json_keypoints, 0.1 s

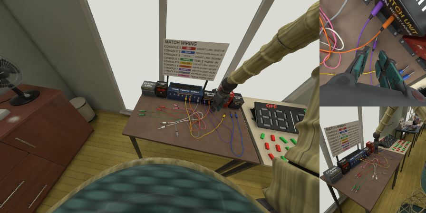R 705 -398 71, 0 0 -100, 29 -96 0, 27. Base. Camera 129 4 698, 67 4 -74, 6 -100 0
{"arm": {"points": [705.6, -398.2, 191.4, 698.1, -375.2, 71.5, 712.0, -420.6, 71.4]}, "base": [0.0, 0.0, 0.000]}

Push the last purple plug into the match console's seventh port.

{"arm": {"points": [703.6, -399.2, 182.2, 697.3, -381.9, 62.3, 708.6, -416.0, 62.1]}, "base": [0.1, 0.0, 0.000]}
